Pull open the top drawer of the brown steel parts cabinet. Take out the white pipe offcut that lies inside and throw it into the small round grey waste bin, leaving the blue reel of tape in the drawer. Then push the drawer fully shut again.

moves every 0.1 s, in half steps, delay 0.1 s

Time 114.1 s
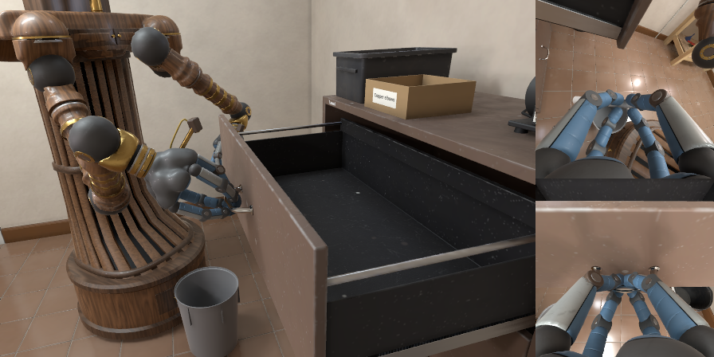C521 R477583420579558520478558421001t500488678i508499678m502509678r493499678e384601483 L456616540478563426462424447017t500516677i516501678m500480677r479500676e412506537

L443588483502500506500t499497498e464568487
L445590484503500503500t499497498
L448592485502498504500t499497499
L451592486502498504500t499497499
L455594487502500504500t499497499e465576500
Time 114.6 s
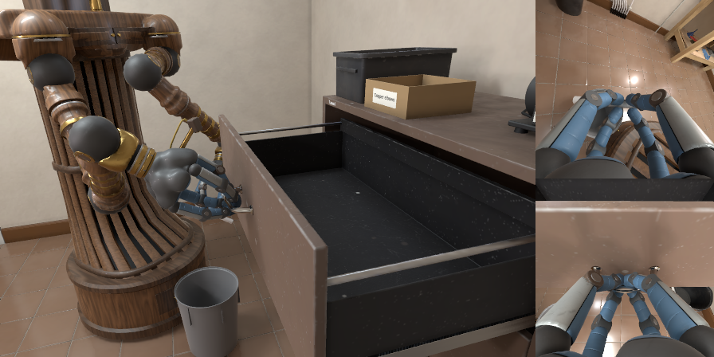C521 R477583420579558520478558421001t500488678i508499678m502509678r493499678e384601483 L440642535476563427467424445017t500516678i516501678m500480677r479500676e404524535

L458596488503500503500t499497498e448592505
L464598492503498503500t499497498e438602512
L471600493501498502500t499497499e455598517
L478604494t499497499r506505497e465598524
L485604496500500500500t499497499e460604533
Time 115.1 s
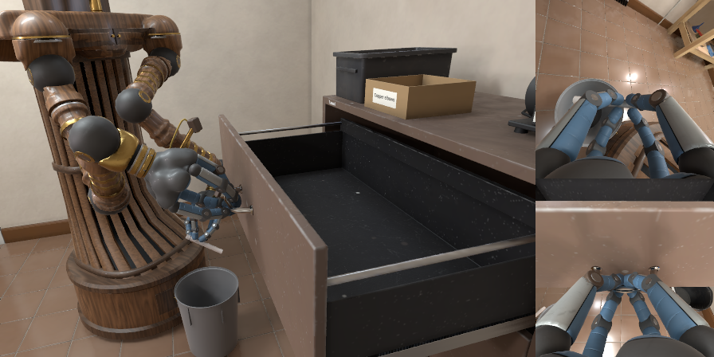C521 R477583420579558520478558421001t500488678i508499678m502509678r493499678e384601483 L431670532474564427469423444017t500516678i516501678m500480677r479500676e393549537

L491606499t499497498e465604539
L497604503t499497498e479598542
L501598502t499497498e488586542
L501590502t499497498e496574541
L501568502t499497498e499554533
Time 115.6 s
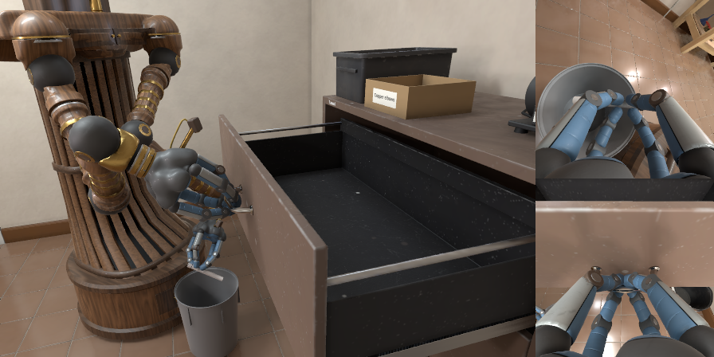C521 R477582420579558520478558421001t500488678i508499678m502509678r493499678e384601483 L429699531473564428470423444017t500516677i516501678m500480677r479500676e386576548

L501544502t499497499e490542526
L501520502t499497499e487524516
hold
L499498498500498500500t499498499i496496498m505505497r504504498
L500498500t499499499i497496498m504504497r503503498
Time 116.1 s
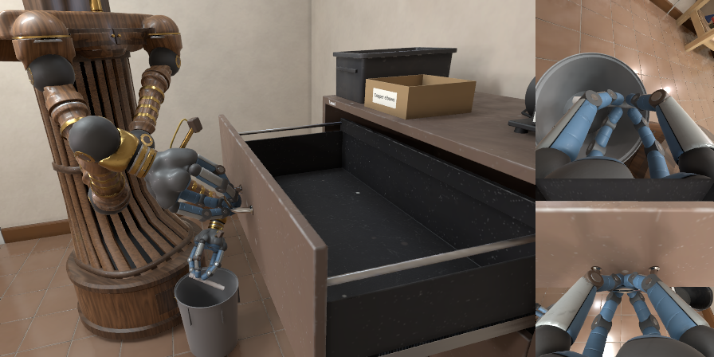C521 R477582420579558520478558421001t500488678i508499678m502509678r493499678e384601483 L429708532474564428470423443017t500516678i516501678m500480677r479500676e384586554

Li498497499m503503499r502503499
Lt500499500i499499500m501501500r501501500
Lt500501500i501500500m500499500r499500500
Li502500500m500499500
Lt500502500i503500500m500498500r498500500
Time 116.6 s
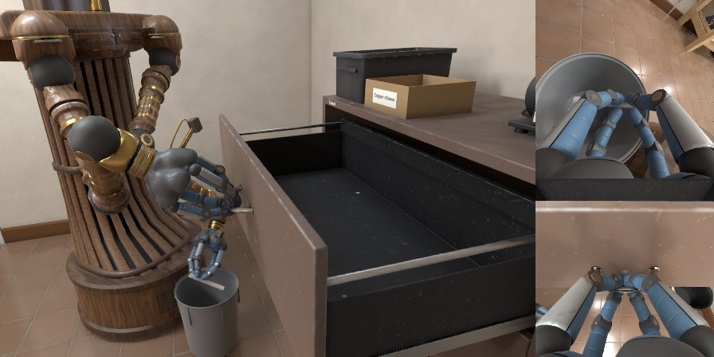C521 R477583420579558520478558421001t500488678i508499678m502509678r493499678e384601483 L429708532474564428470423443019t500518678i517501678m499479677r478499677e384585554

Lt500503500i503500500m500497500r497500500
Lt500508500i508500500m500494500r493500500
Lt500513501i514500501m501488501r487500502
Lt500515501i516499501m501485501r484500502
Lt500511501i512499501m500490501r489500502
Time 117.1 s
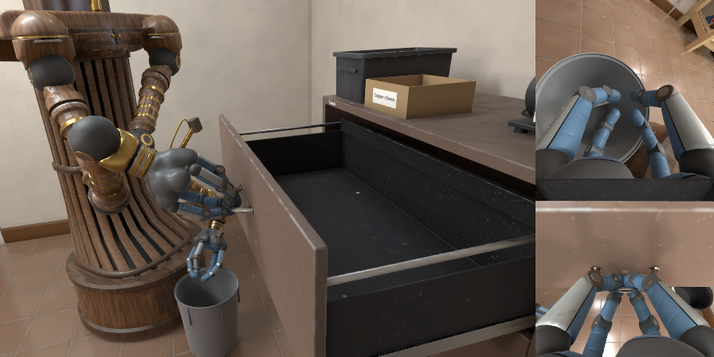C521 R477583420579558520478558421001t500488678i508499678m502509678r493499678e384601483 L429708532474564428470423443039t500529678i528501678m500470678r468500677e384585554

Lm500495501r495500501
Lr501500500
hold
Li501500500
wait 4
L500500500
hold
hold
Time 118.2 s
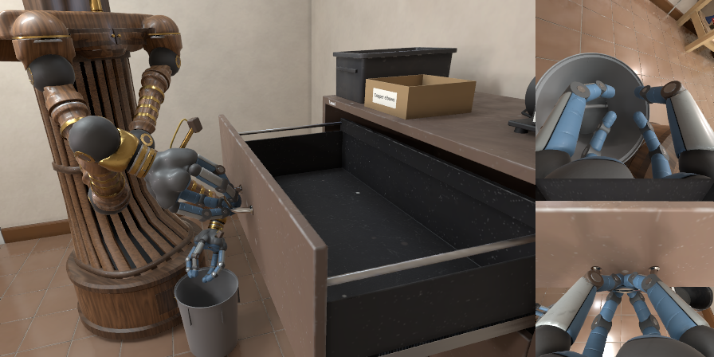C521 R477583420579558520478558421001t500488678i508499678m502509678r493499678e384601483 L429708531474564428470423443055t500537679i537500679m500463679r462500678e384585554

L500498500
hold
Rt500518488i476501480m498474480r526501479
R503496503t500505497i494501495m498492495r506501494 L500490504e493504503
R509496505t500495501i506501501m498505500r493501500 L501482508e481504506
R518496507t500489501i511501502m498510501r488500501 L503472512e473506507
R529496512t500485501i516501501m499514500r484500501 L507464517e478498501
R544498516t500484501i519501501m500517501r482500501 L506456519
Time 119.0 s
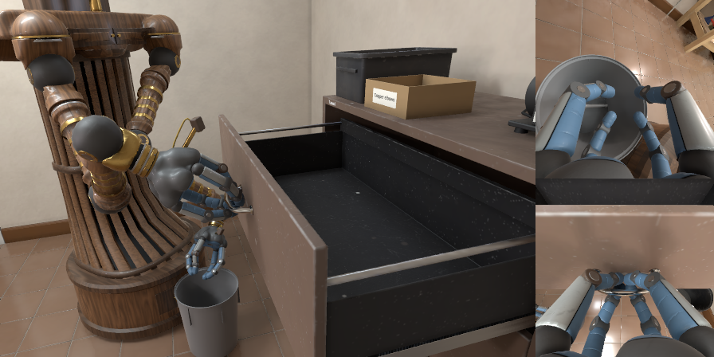C521 R480582420579557520478558421011t500483678i513499678m500514678r487500678e385600483 L429704533474564428470424443055t500537679i537500679m500463679r462500678e380586555

R563498521t500477503i519500501m500515501r484500501 L507448521
R581496526t500476504i519500502m500510500 L509442522
R594496531t500479504i515499502m500505500r495500500 L511440526
R599496532t500483504i510499502 L509440527
R593496530t500497503i500499501 L507440525
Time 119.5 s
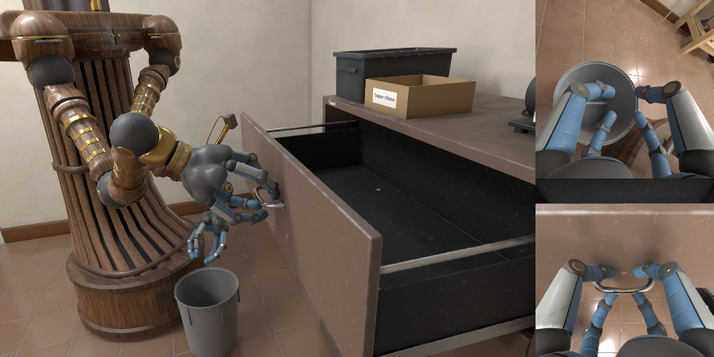C521 R497582424579558520478558421049t500464677i536501678m500533679r467500679e392596484 L432690539475564428470424443055t500537679i537500679m500463679r462500678e377581552

R591496529t500501501i496500500 L507444521
R592496528t500504500i494500499 L506452519
R592498528t500504500 L505462517
R594500527t500503501i498500500 L504470514
R592500528t500499500i498500499m500498499r502500499 L504478509
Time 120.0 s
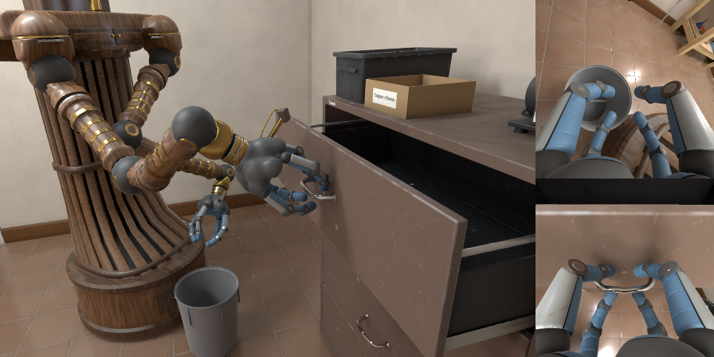C521 R522582431579558521478558421049t500464678i535500679m500533679r466500679e403587486 L434676544474564428470424443055t500537679i537500679m500463679r462500678e376576549

R593498530t500504498i488500495m500488495r512500495 L502486506
R592498528t500510496i480500491m500480491r520500491
R588498528t500511496i479500490m500479490r521500490
R575498522i488500494m500489494r511500494 L501498502
R563496519t500487507i517500508m500518508r482500508
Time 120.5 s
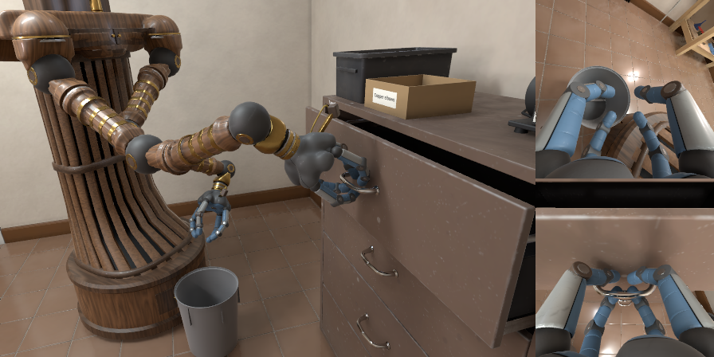C521 R547582437579558521479558421018t500478673i516500671m500516671r484500671e415572487 L434673546474564428470423443055t500537679i537500679m500463679r462500678e376575549

R550496515t500482509i521500510m500523510r476500511
R539496514t500479510m500518508r482500508
R530496515t500483507r494500502
R519496509t500495502m500501500
R505494502
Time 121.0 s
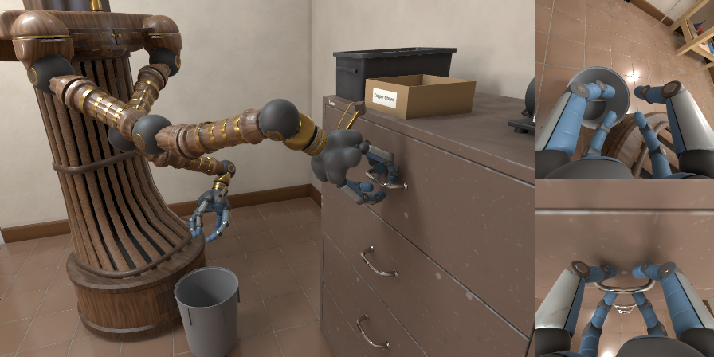C521 R560582440579558521478558421046t500467678i533500679m500534679r466500679e421560487 L434673546474564428470423443055t500537679i537500679m500463679r462500678e377575549

R486490497 L500500500
R463474496 L501500502
R439456489 L499498503
R422444481t500503499
R416442477t500505498e471530478
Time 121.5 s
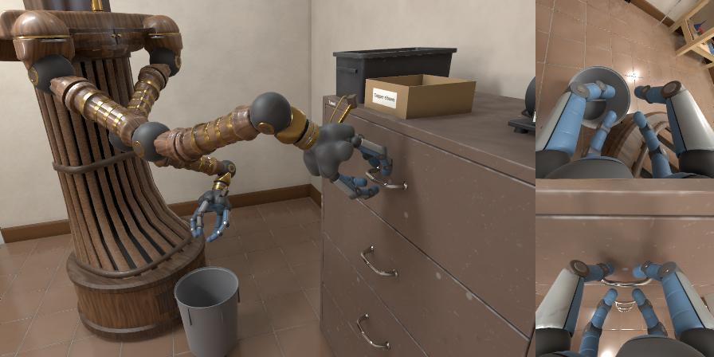C521 R553577439579557520478557421053t500461681i533500679m500534679r466500679e419566487 L435673546474564427470423443055t500537679i537500679m500463679r462500678e377576549

R424448480
R437456486
R457468492t500501499
R472478495
R484488498
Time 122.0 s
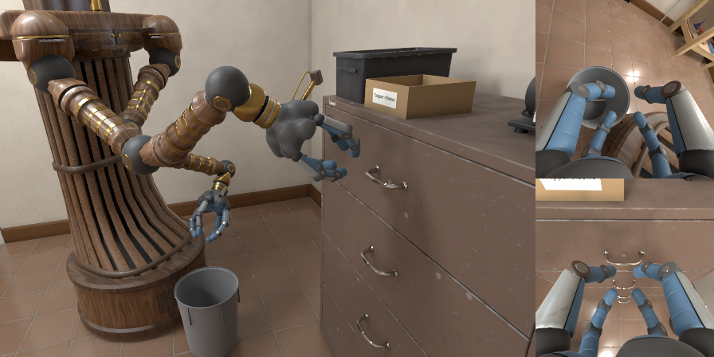C521 R536565434580557519478557421048t500466679i533500679m500534679r466500679e412573484 L434673546474564428470423443055t500537679i537500679m500463679r462500678e377575549

hold
hold
hold
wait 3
R497496503
hold
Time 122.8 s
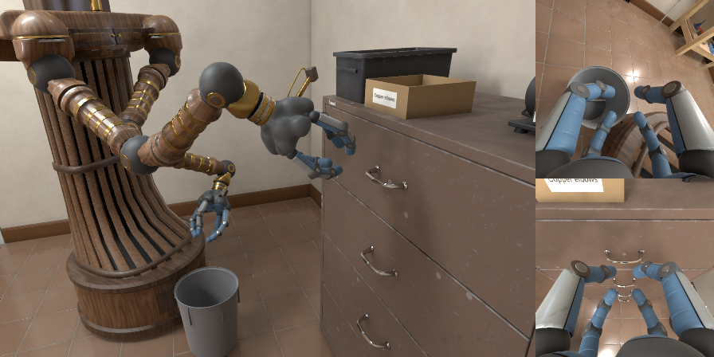C521 R534563434579558520478558421048t500466679i533500679m500534679r466500679e412573483 L434673546474564428470423443055t500537679i537500679m500463679r462500678e377575549

R499498503
hold
hold
hold
hold
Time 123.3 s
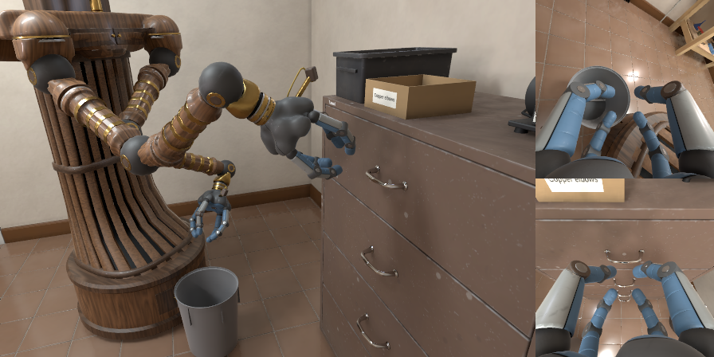C521 R534563434579558520478558421048t500466679i533500679m500534679r466500679e412573483 L434673546474564428470423443055t500537679i537500679m500463679r462500678e377575549

hold
hold
hold
hold
hold
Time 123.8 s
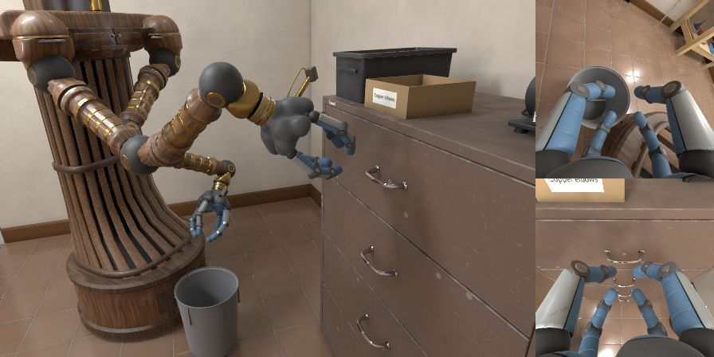C521 R534563434579558520478558421048t500466679i533500679m500534679r466500679e412573483 L434673546474564428470423443055t500537679i537500679m500463679r462500678e377575549

done
